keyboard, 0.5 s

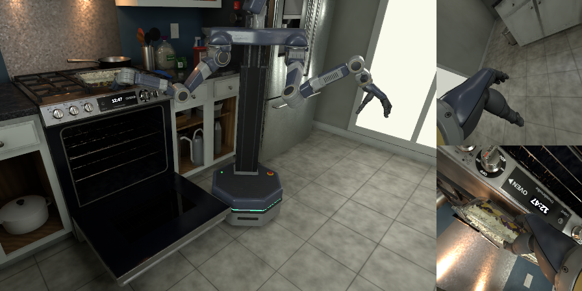R -563 352 1524, -58 -32 75, -17 95 27, 50, tips 17 41 123, 22 106 123, 3 106 126, -14 104 122, -28 105 102. L 708 419 1171, 0 100 0, -95 0 30, 96, tips 15 12 123, 21 -106 124, 4 -106 125, -13 -107 122, -28 -104 102. Camera 1358, 1 45 89, 100 -2 0

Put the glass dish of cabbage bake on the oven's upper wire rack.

R> r25 i3 j3 x15 thumb 1 10 -6 little 1 -3 1
